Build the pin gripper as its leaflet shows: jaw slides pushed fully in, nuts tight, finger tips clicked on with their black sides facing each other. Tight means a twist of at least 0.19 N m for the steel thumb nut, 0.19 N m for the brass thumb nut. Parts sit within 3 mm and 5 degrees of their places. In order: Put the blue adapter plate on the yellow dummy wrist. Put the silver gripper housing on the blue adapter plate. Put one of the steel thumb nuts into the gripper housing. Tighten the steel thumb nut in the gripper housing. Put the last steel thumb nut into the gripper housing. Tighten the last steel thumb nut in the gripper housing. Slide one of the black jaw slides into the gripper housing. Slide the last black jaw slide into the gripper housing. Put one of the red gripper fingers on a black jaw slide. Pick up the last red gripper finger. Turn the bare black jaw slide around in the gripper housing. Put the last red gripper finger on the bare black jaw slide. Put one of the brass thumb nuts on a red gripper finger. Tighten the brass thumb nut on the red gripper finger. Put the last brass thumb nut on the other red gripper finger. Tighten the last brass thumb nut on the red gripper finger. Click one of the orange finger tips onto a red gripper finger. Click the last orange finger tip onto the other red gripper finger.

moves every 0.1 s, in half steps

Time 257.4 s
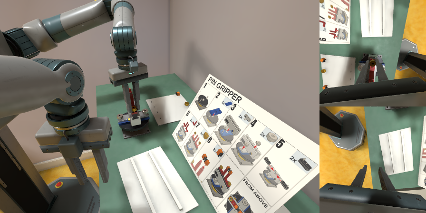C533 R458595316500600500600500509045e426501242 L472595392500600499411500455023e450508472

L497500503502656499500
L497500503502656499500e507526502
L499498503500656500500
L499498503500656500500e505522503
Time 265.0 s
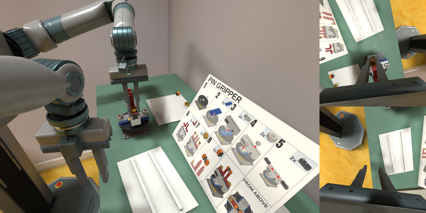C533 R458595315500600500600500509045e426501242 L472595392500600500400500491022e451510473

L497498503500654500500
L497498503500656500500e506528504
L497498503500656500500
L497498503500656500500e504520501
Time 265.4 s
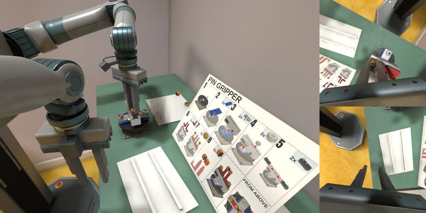C533 R458595316500600500600500509045e426501242 L472595392500600500426500567022e452514473

L499498503500654500500
L497498503500656500500
L496500501500656500500e504522501
L497500503500658500500
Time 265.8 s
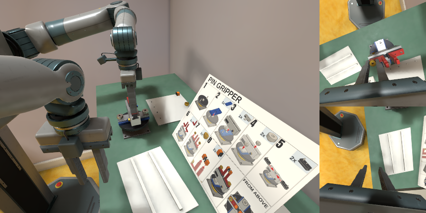C533 R458595316500600500600500509045e426501242 L472595392500600500499500600024e452517474

L497500503500656500500
L499500503500650500500e504518499
L499498503500612500500
hold
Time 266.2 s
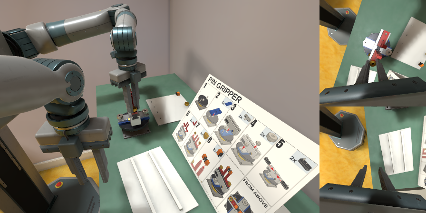C533 R458595316500600500600500509045e426501242 L472595392500600500568500573023e453519474

hold
hold
hold
hold
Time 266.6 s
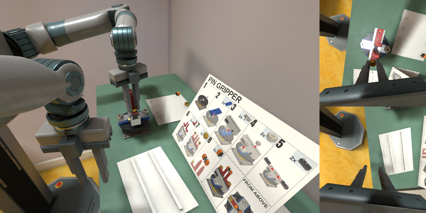C533 R458595316500600500600500509045e426501242 L472595392500600500577500564023e453520474

L498498501500502500515
hold
hold
hold
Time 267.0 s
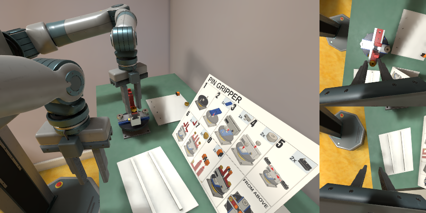C533 R458595316500600500600500509045e426501242 L472595392499600500577500563038e453520474

L498496501
L498482501
L499464503
L504450507
L514446517499494498500
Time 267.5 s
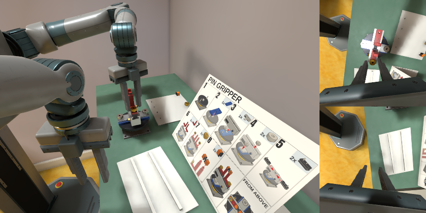C533 R458595316500600500600500509045e426501242 L472591392499600500577500563038e452518474

L535452535499480498500
L558464555500462500500
L577480574500434500500e482494535
L589492585500408500500e482496535
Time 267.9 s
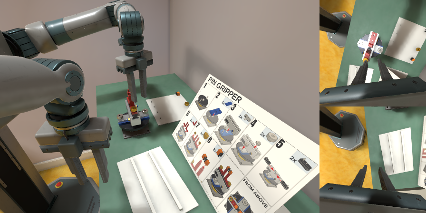C533 R458595316500600500600500509045e426501242 L480585399500600500566500575038e450515478

L594502589500388500500e483500533
L595508591502378499500e487504525
L594514589502372499500e490506520
L592520590501372497500e496514514
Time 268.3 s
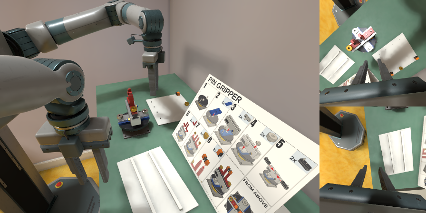C533 R458595316500600500600500509045e426501242 L494586412499600500510500600038e447515483

L592526588501372497500e499516509
L592532588501372497500e503522503
L591536586501372497500e507522496
L591540584501372497500e513524487
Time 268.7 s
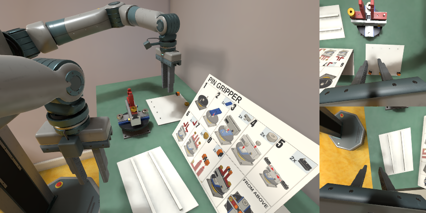C533 R458595316500600500600500509045e426501242 L509591426499600499444500583038e447518485

L588546583502372499500e515526480
L585552582502372499500
L582562578502372499500
L579570573501376497500
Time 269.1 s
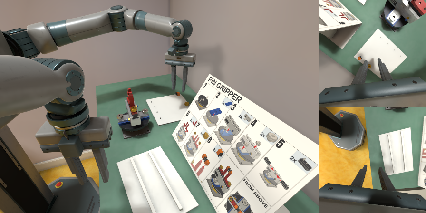C533 R458595316500600500600500509045e426501242 L522599439499600499404499528038e449522482

L567580564501394497500
L555586552501416497500e523554461
L537584536501444497500
L522578522501466497500
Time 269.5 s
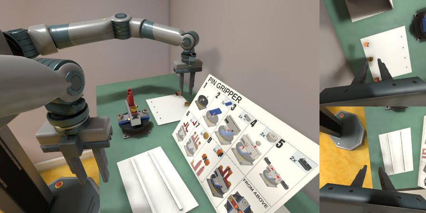C533 R458595316500600500600500509045e426501242 L532612448499600499402499478038e453530477

L512562511
L504546505
L501528502
hold
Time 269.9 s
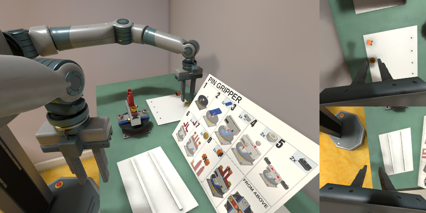C533 R458595316500600500600500509045e426501241 L533620449500600500404500471038e454536476

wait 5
L496498499
hold
hold
L497496499
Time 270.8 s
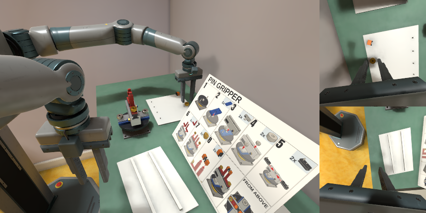C533 R458595316500600500600500509045e426501241 L534621449500600500404500471038e453536476

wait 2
L497512499
L497526499
L497536499
L498534501
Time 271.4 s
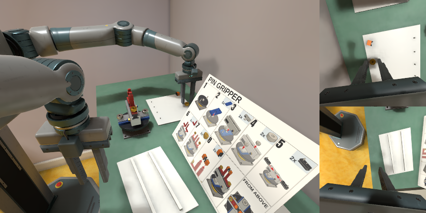C533 R458595316500600500600500509045e426501242 L534624449500600500404500471038e454538475

hold
L498510501
hold
hold
